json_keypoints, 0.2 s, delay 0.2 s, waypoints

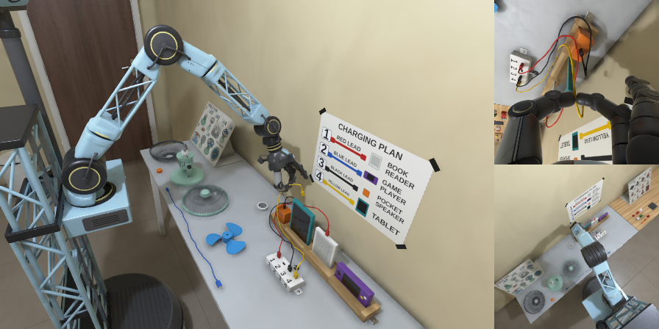R 793 -174 229, 27 -31 -91, 84 53 7, 0, tips 0 -14 158, 30 95 176, 0 8 161, -30 96 176. Base. Camera 206 -1011 940, 36 78 -52, 91 -41 2
{"arm": {"points": [760.0, -136.9, 338.2, 784.5, -178.9, 228.0, 801.3, -168.3, 229.5], "thumb": [0.0, -13.6, 158.4], "index": [30.3, 94.9, 176.2], "middle": [0.0, 7.6, 160.5], "ring": [-30.3, 96.3, 175.8]}, "base": [0.0, 0.0, 0.000]}

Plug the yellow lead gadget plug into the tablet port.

{"arm": {"points": [758.8, -133.1, 370.8, 782.9, -175.2, 260.6, 799.8, -164.5, 262.0], "thumb": [0.0, -6.1, 153.7], "index": [30.3, 95.2, 176.3], "middle": [0.0, -5.2, 153.3], "ring": [-30.3, 95.1, 175.8]}}
